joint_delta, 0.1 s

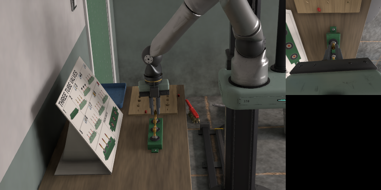R joints 23 39 -51 124 49 41 66, 211 -376 71, 0 0 -100, -8 100 0, 11. Torso joints 522. Base. Camera 1824 -294 893, -90 -7 -42, -5 100 -6

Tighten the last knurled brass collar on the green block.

R460534446501552530730489 B500500500
